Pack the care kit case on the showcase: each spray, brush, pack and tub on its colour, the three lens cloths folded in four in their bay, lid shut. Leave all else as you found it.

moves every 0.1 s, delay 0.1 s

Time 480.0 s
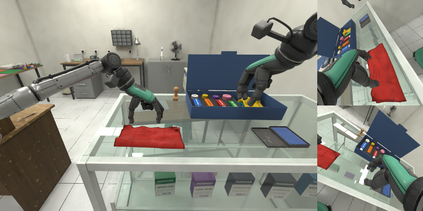C528 R567544348489599497500503600030t515524624i523569626m506569625r490540566l478539559e621525260 L488573361497600498401497489080t515501624i523406625m506405625r490459567l479461559e419537295 E500523

R511496493 L504502498501508499500
R508497495501500499500 L503501499501506499500
R506498497 L502501499501504499500e501498500
L501500499
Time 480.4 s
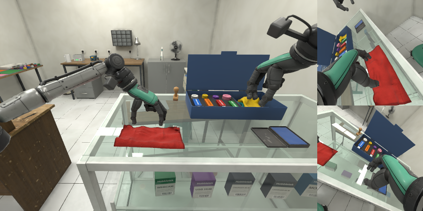C528 R571543346491600500500500600030t515524624i523569626m506569625r490540566l478539559e623526257 L490574360499600500400499500080t515501624i523406625m506405625r490459567l479461559e421538296 E500523

hold
hold
hold
R500500499 L500502500
L500505500
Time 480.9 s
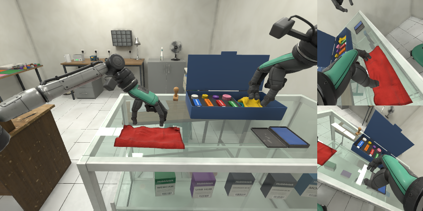C528 R572543346491600499500501600030t515524624i523569626m506569625r490540566l478539559e623526256 L491574360499600500400499500080t515501624i523406625m506405625r490459567l479461559e421537296 E500523

L501509500
L501511500
L501515500
L501517500
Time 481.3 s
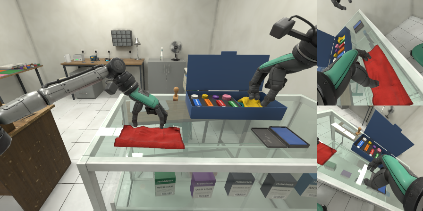C528 R572543345491600499500501600030t515524624i523569626m506569625r490540566l478539559e623526256 L491578360499600500400499500080t515501624i523406625m506405625r490459567l479461559e421540296 E500523

L501518500500499500500
L501518500
L501515500
L500513500
